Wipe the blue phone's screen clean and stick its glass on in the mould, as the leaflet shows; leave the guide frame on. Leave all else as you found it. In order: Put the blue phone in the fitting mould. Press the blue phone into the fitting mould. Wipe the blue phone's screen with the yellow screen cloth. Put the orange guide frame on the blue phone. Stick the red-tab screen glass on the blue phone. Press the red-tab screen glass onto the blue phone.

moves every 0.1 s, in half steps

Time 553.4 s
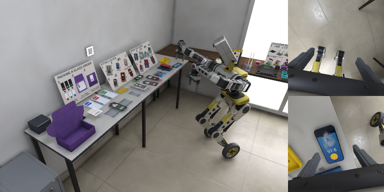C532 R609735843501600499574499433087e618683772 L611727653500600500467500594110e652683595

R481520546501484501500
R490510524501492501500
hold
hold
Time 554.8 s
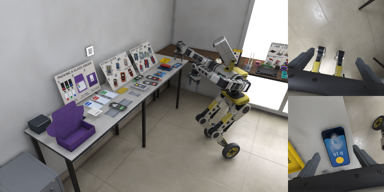C532 R605741848500600500579500439087e621687778 L612727653500600500467500594110e652683595

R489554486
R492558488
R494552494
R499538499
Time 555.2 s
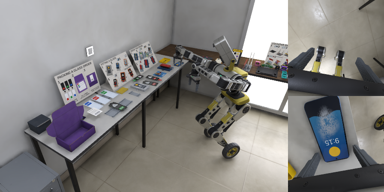C532 R604751846500600500579500439087e618692776 L611727653500600500467500594110e652683595

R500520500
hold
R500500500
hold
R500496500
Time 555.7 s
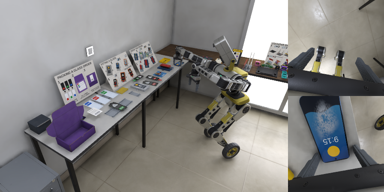C532 R604754846500600500579500439087e618693776 L611727653500600500467500594110e652683595

R500482500
R500466500
R500448500
R500438500
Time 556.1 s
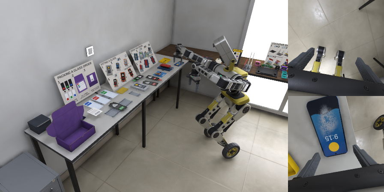C532 R604747846500600500579500439087e618690776 L611727653500600500467500594110e652683595

R500444500
R500460500
R500480500
R500494500
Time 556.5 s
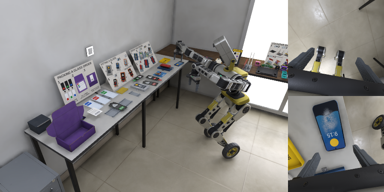C532 R604738846500600500579500439087e620686776 L611727653500600500467500594110e652683595

hold
hold
R511506517
R523512536
R535522555
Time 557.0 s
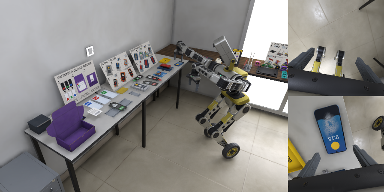C532 R605738849500600500579500439087e622688780 L611727653500600500467500594110e652683595

R540532562
R529548542
R511560517
R500552503
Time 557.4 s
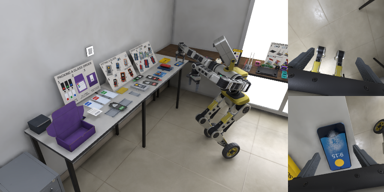C532 R612749859500600500579500439087e629694789 L612727653500600500467500594110e652683595

R501538501
R500520500
hold
hold
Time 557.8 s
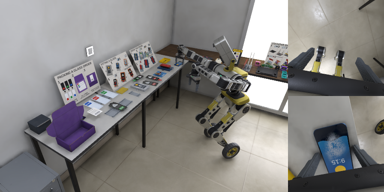C532 R612754859500600500579500439087e628696789 L611727653500600500467500594110e652683595

hold
R500498500500500500460
R500500500500500500460
R500500500500498500460
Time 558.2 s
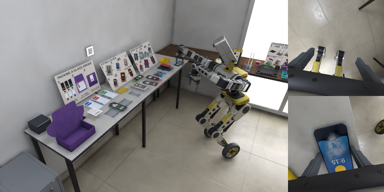C532 R612754859500600500579500439073e628696789 L611727653500600500467500594110e652683595

R500500500500500500490
R500490500500500500490
R500472500500500500490
R499450499
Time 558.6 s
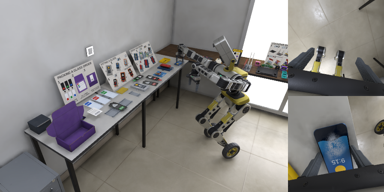C532 R612750859500600500579500439073e629695789 L611727653500600500467500594110e652683595

R499432499
R498430486
R495440460
R492458433
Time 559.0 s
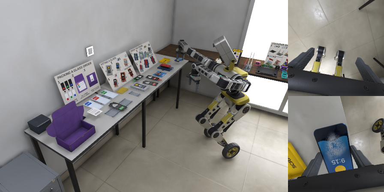C532 R612738855500600500579500439073e627688784 L612727653500600500467500594110e652683595

R491480412
R490496402
R490502399
R492502414
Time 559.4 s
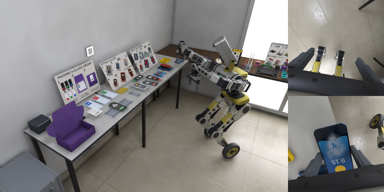C532 R609735833499600501579501439073e614682763 L611727653500600500467500594110e652683595

R493500435
R495500460
R500502483
hold
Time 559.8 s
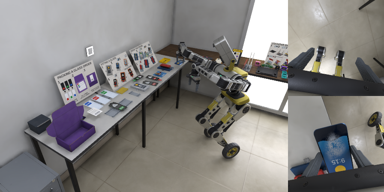C532 R608735826500600500579500439073e611681753 L611727653500600500467500594110e652683595

R500500500
hold
B503500501
B509500504
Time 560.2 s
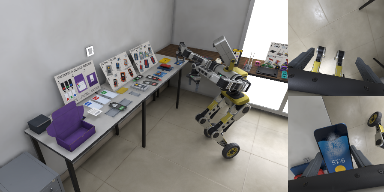C532 R608735825500600500579500439073e610681753 L611727653500600500467500594110e652683594

B518500509
B528500513
B537501517
B545501521
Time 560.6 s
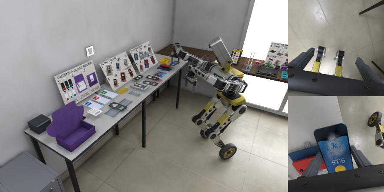C532 R589735816500600500582500442073e597681746 L600727644500600500463500593110e645683589

R499498499 B552501524
B557501527
B562502529
R499498499 B565502531
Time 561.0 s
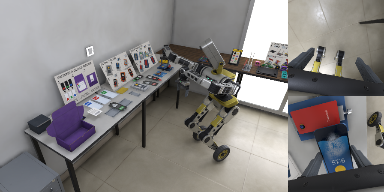C532 R559735799500600500586500449073e570681728 L583727629500600500456500590110e630683575

B568502532
L501500499 B568502532
B568502532
B566502531
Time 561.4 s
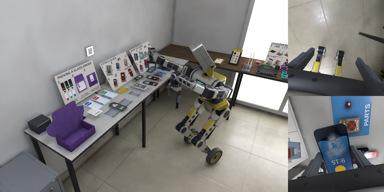C532 R516735769500600500591500458073e539681703 L559727602500600500447500585110e614683557

L500500500 B563502530
B558502527
B552501525
B545501521
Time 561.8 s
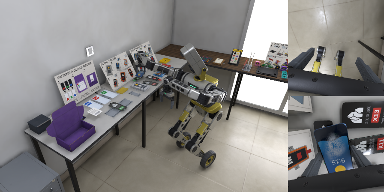C532 R490735747500600500594500465073e514681679 L544727584500600500441500581110e601683540

B537501518
R503498503 B529500514
B520500510
B511500505
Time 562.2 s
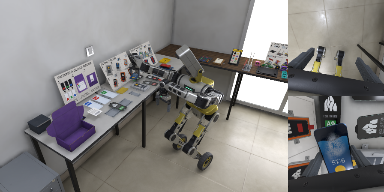C532 R474735732500600500595500469073e502681666 L536727571500600500437500578110e595683530

R503498500
hold
hold
hold
hold
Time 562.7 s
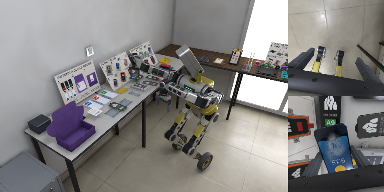C532 R474735732500600500595500469073e501681665 L536727571500600500437500578110e595683530

R510498496500518500500
R520498492500538500500
R529498489500554500500
R534500487500564500500
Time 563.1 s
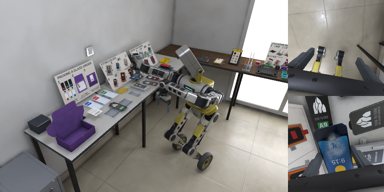C532 R477735731500600500588500452073e501682662 L536727571500600500437500578110e594683530

R536500485499568499500
R536498485499570499500
R534498487500570500500
R534498487500568500500
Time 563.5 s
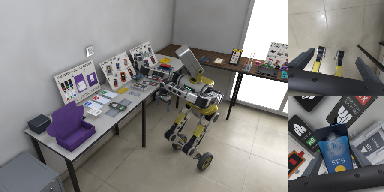C532 R485735728500600500546500411073e501684657 L536727571500600500437500578110e594683530

R537500487499568499500
R537500487499568499500
R536498485500570500500
R534500487500570500500
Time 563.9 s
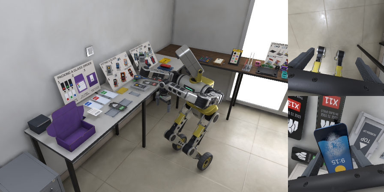C532 R493735724500600500496500400073e501687653 L536727571500600500437500578110e594683530

R534502487500568500500
R534506487499566499500
R526518489499550499500
R517528495500530500500
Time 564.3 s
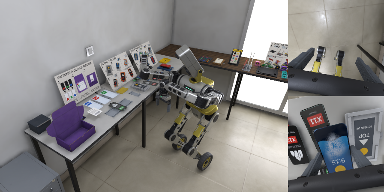C532 R500736722500600500454500411073e500691650 L536727571500600500437500578110e594683530

R507522499
R503506500500504500500
hold
hold
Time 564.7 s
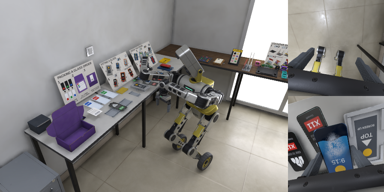C532 R501740721500600500446500416073e500693650 L536727571500600500437500578110e594683530

hold
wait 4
R492502483
R480504461
R470504443
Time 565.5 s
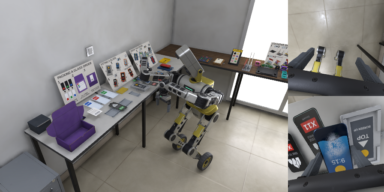C532 R499741718500600500446500416073e501693646 L536727571500600500437500578110e594683530

R465506434500498500500
R465506434
R467506440
R478512457500500500500
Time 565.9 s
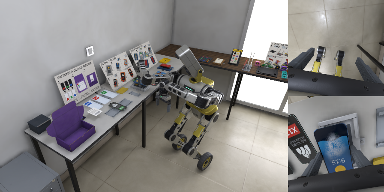C532 R491742704500600500447500415073e506697634 L536727571500600500437500578110e594683530

R489518477
R496520493
R499520499
R500518500
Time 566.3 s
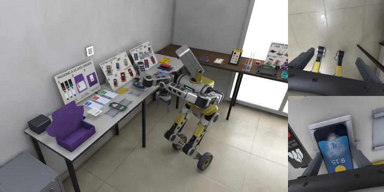C532 R490746701500600500447500415073e507700631 L536727571500600500437500578110e594683530

R500514500
R500508500
hold
hold
R500504500500500500514
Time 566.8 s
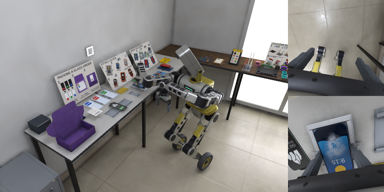C532 R490748701500600500447500415073e507701631 L536727571500600500437500578110e594683530

hold
hold
hold
R500490500
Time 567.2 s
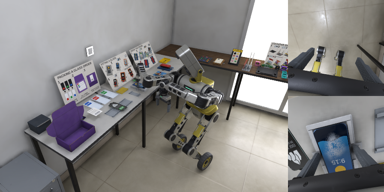C532 R490748701500600500447500415087e507701631 L536727571500600500437500578110e594683530

R500472500
R496456498500490500473
R486450497500474500500
R473460495500456500500
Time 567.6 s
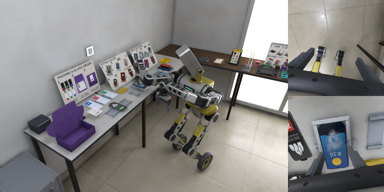C532 R488740700500600500455500411060e507696631 L536727571500600500437500578110e594683530

R463480491500440500500e503474506
R458496491500430500500e503480503
R456500489500426500500
R456500489500426500500
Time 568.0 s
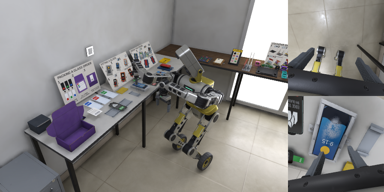C532 R479738698500600500510500401060e508692632 L536727571500600500437500578110e594683530

R456500489500426500500
R456500489500426500500
R456500489499426501500
R456500489499426501500
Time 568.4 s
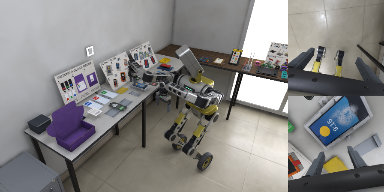C532 R470738696501600500556500417060e507690635 L536727571500600500437500578110e594683530

R456500489501426501500
R458500488501426501500
R456500489500428500500
R458500491500428500500
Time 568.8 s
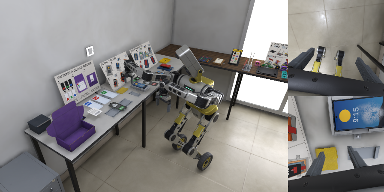C532 R461738694500600500591500459060e506689638 L536727571500600500437500578110e594683530

R456500489499426501500
R456500489499426501500
R456500489500426500500
R456500489501426501500
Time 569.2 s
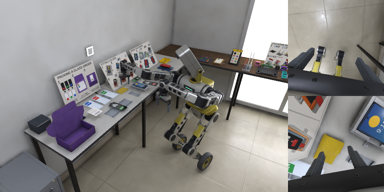C532 R450738691501600500598499521060e504688643 L536727571500600500437500578110e594683530

R456500489500428503500
R456500489499428501500
R456500489500426500500
R462500489500432500500
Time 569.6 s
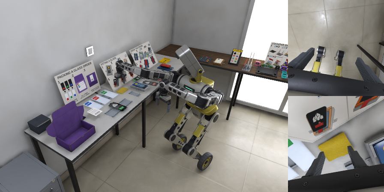C532 R440738689500600500572500570060e501688649 L536727571500600500437500578110e594683530

R468500492500446500500
R479500495499464501500
R490500498499484501500
hold
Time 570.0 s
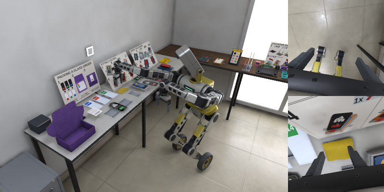C532 R437738688500600500554500584060e500689654 L536727571500600500437500578110e594683530

R500500500
hold
R507510496
R521526491
R531544487
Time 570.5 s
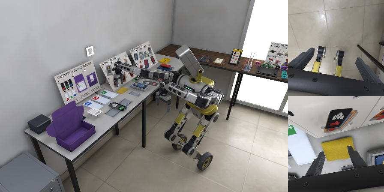C532 R439741687500600500555500584060e501689650 L536727571500600500437500578110e594683530

R534558487
R526558489
R511548495
R501532499
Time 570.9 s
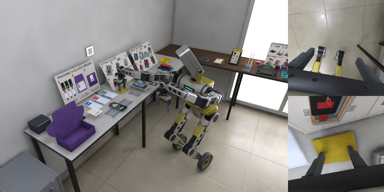C532 R444752685500600500555500584060e502694643 L536727571500600500437500578110e594683530

hold
hold
R500510500
hold
R500510500499502501490
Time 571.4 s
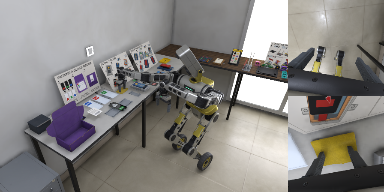C532 R444753685500600501555499584060e502694642 L536727571500600500437500578110e594683530

R500510500499502501490
R500510500497500500490
R499510499497500500490
R497510497497500500490
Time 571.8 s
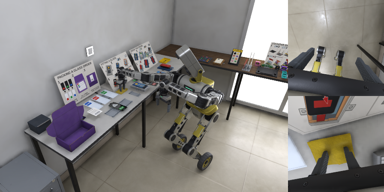C532 R444753686500600502555499583041e502694642 L536727571500600500437500578110e594683530

R496510496497500500490
R497510497497500500490
R497510497497500500490
R497510497497500500490
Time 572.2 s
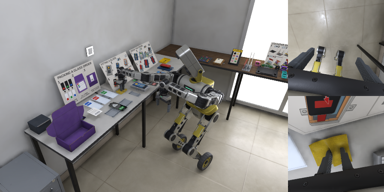C532 R444753685500600502555499583023e502694642 L536727571500600500437500578110e594683530

R499510499497500500490
R499510499497500500491
R499510496497500500493
R499510496497500500495
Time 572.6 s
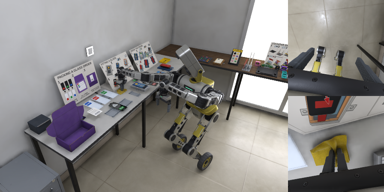C532 R444753685500600501555499583008e502694642 L536727571500600500437500578110e594683530

hold
R499500499
R499482499
R499456499
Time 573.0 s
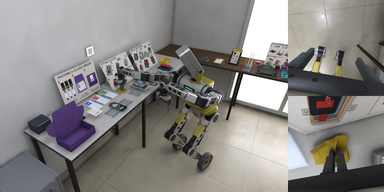C532 R444751685500600500555500583007e502693643 L536727571500600500437500578110e594683530

R500430500
R511424503
R532430508
R559450510e529458470
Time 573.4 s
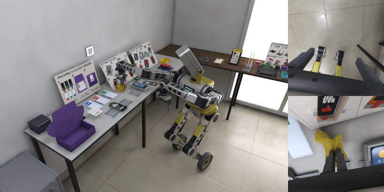C532 R447736686500600500555500583006e505685642 L536727571500600500437500578110e594683530

R583478515
R599498519501498499500
R603504521
R604504519500498500500
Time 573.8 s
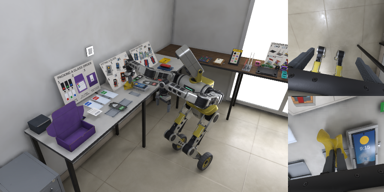C532 R467734689500600500555500584006e512680632 L536727571500600500437500578110e594683530

R604502519
R601502519501498499500
R600504521
R589504518
